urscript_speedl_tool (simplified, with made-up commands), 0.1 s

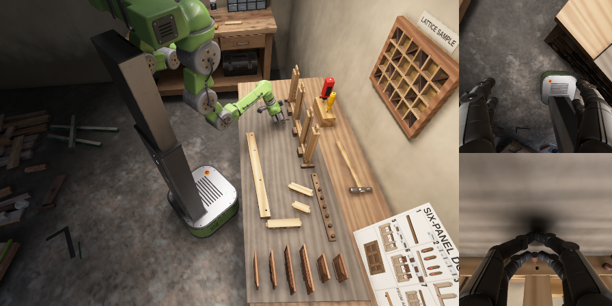R 224 950 977, 42 91 -1, -1 1 100, 0, tips 19 -6 146, 18 4 146, -18 11 146, -18 -14 146. L -207 759 1351, 0 100 0, 65 0 -76, 126, tips 18 74 147, 18 -74 147, -18 -74 147, -18 74 147. Base. Camera 989, -6 78 62, 100 8 0

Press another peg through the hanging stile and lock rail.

right: speedl(in_tool([0.000, 0.000, 0.000, 0.00, 0.00, 0.00]), a=5)
right: rq_move(255)
right: set_thumb([0.000, 0.000, 0.000])
right: set_index([0.000, 0.000, 0.000])
right: set_middle([0.000, 0.000, 0.000])
right: set_ring([0.000, 0.000, 0.000])
left: speedl(in_tool([0.000, 0.000, 0.000, 0.00, 0.00, 0.00]), a=5)
left: rq_move(0)
left: set_thumb([0.000, 0.000, 0.000])
left: set_index([0.000, 0.000, 0.000])
left: set_middle([0.000, 0.000, 0.000])
left: set_ring([0.000, 0.000, 0.000])
set_base([0.000, 0.000, 0.00])
